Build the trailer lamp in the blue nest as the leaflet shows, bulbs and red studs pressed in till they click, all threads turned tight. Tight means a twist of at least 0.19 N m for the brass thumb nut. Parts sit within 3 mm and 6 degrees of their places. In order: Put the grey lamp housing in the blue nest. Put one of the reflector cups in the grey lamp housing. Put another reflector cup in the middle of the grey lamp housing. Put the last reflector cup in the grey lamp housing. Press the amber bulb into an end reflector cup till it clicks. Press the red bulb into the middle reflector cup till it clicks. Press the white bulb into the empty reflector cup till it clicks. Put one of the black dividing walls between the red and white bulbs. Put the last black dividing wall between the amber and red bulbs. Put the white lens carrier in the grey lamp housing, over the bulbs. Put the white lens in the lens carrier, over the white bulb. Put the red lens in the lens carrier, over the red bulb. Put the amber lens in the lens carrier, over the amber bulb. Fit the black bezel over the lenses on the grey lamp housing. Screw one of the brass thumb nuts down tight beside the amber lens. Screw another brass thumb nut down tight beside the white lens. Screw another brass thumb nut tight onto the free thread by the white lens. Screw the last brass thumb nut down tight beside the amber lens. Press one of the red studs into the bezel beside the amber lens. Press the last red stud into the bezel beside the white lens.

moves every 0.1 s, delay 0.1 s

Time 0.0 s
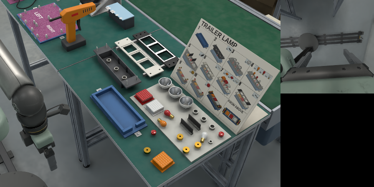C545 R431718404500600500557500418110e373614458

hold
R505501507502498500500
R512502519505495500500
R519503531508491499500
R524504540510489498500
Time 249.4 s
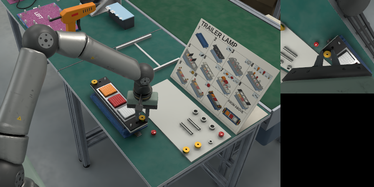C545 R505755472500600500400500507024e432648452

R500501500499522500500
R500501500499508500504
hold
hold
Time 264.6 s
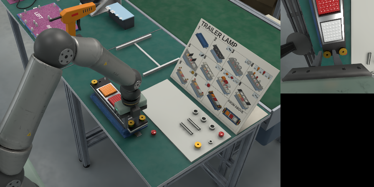C545 R495755465500600500582500557034e450631421

R500501499500447500500
R500500500500447500500
R500500500500446500500
R500500500500446500500
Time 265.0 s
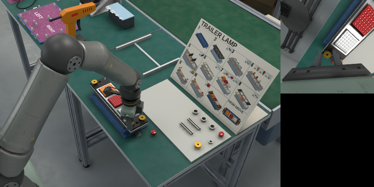C545 R495755465500600500502500600034e457631414

R500500500500450500500
R500500500500470500500
R500500500500490500500
hold
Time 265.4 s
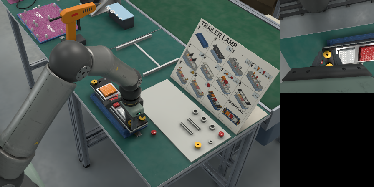C545 R495755465500600500446500584034e461632411

R500500500501500500486
hold
R500500500500501500500
hold
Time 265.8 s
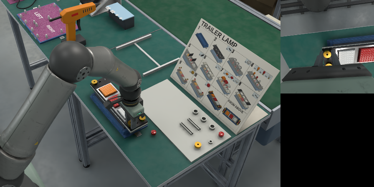C545 R495755465500600501446500584025e461632410

hold
R500500500500500500494
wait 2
R500500500500523500500e492498508
R500500500500546500500
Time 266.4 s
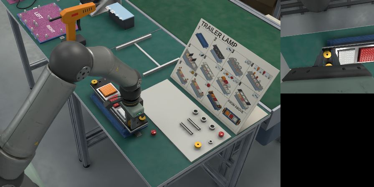C545 R495755465500600500459500591025e459632412

R500500500500554500500
R500500500500554500500
R500500500500554500500
R500500500500554500500
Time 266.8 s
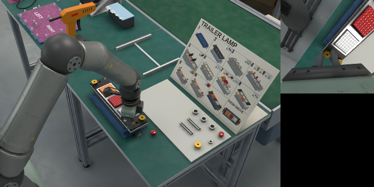C545 R495755465500600500540500592025e454631417

R500500500500554500500e486500514
R500500500500554500500
R500500500500554500500
R500500500500553500500
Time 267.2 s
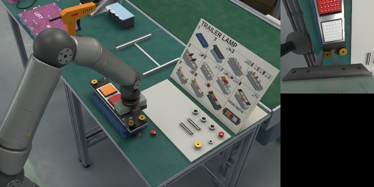C545 R495755465500600500595500531025e448631423

R500500500500554500500
R500500500500554500500e486502514
R500500500501554500500
R500500500501554500500
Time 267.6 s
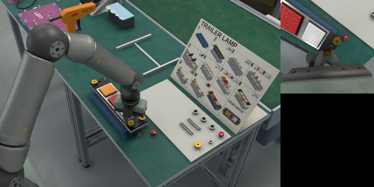C545 R495755465500600500592500460025e444631428

R500500500500554500500
R500500500500553501500
R500500500500554501500e486506515
R500500500500554500500
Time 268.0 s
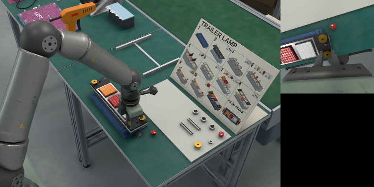C545 R495755465500600500522500402025e437634435

R500500500500554500500
R500500500500554500500
R500500500500554500500
R500501500500554500500e485510517
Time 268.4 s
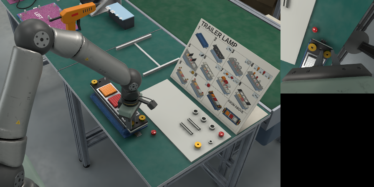C545 R495755465500600500442500419025e431637441

R500501500500553500500
R500501500500553500500
R500501500500554500500
R500500500500550500510
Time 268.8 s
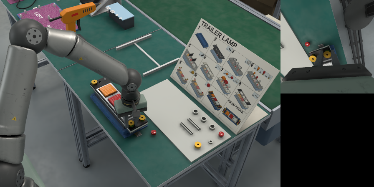C545 R495755465500600501401500488024e425641448

R500500500500531500509
hold
hold
R500501500499496500500
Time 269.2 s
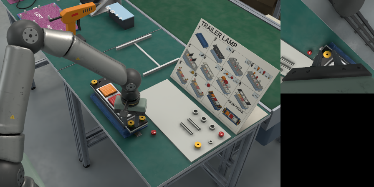C545 R495755465500600501401500516033e423643450

R500501500499477500500e504497496
R500500500500456500500
R500499500500447500500
R500499500500446500500
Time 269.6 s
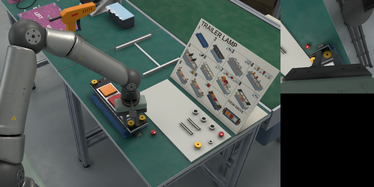C545 R495755465500600500408500461033e427640446

R500500500500446500500e513491487
R501500499500447500500
R500500500500446500500
R500499500500446500500
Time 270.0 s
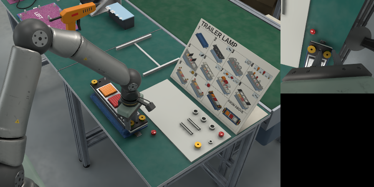C545 R495755465500600500458500409033e431637441

R500500500500446500500
R500500500500446500500
R500500500500447500500
R500500500500447500500e511496489
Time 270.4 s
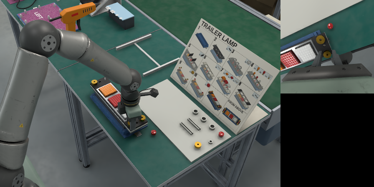C545 R495755465500600501548500413033e439633433

R500500500499446500500
R500500500500446500500
R500499500500446500500
R500499500500446500500
